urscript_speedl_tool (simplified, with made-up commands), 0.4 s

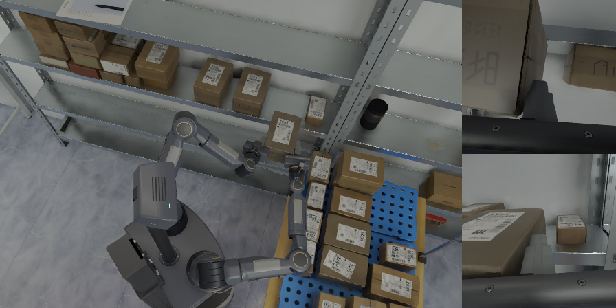R 342 1454 866, 13 -4 99, 99 -1 -13, 0. L 183 1450 883, 42 34 84, -90 6 43, 0. Base. Camera 2583, 2 87 49, 100 -2 0

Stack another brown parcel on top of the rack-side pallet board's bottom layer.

right: speedl(in_tool([0.000, 0.000, 0.000, 0.00, 0.00, 0.00]), a=5)
right: rq_move(254)
left: speedl(in_tool([0.000, 0.000, 0.000, 0.00, 0.00, 0.00]), a=5)
left: rq_move(255)
set_base([-0.001, 0.000, -0.005])
